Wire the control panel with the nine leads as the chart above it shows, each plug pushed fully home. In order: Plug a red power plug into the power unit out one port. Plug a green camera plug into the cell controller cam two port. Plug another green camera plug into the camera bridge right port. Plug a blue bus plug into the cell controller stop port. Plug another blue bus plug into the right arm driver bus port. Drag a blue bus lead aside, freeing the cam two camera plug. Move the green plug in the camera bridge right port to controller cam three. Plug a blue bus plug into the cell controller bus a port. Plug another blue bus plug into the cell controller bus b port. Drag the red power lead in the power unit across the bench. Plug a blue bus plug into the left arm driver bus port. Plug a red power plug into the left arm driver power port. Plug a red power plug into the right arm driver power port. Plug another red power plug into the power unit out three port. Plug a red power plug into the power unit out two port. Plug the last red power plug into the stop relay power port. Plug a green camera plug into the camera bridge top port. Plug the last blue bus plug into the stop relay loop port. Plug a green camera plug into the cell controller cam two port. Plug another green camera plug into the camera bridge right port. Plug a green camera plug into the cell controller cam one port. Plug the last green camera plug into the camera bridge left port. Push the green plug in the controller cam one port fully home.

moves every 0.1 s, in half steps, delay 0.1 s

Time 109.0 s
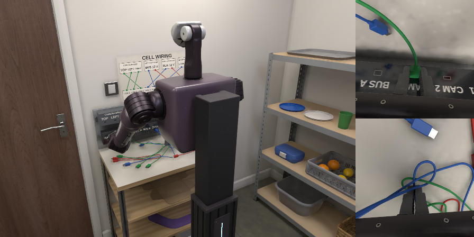C521 R479690619490599498525501403002e552593602 L417680629473583549412499452017e432631513

hold
hold
L498498503
L502498497
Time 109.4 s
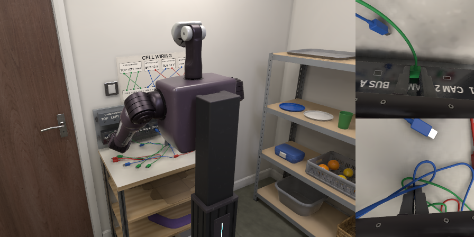C521 R479691619490599498525501403002e551593602 L417680629473583549412500452017e432631513

L503498495
L503498495
hold
hold
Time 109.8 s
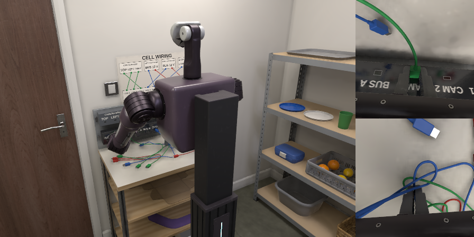C521 R479691619490599498525500403002e552593602 L417680629472582550412500452017e431632511

R504498493500498500500 L502498497500500500514
R507498488500496500500
R509498484500496500500
R509500480499494502500
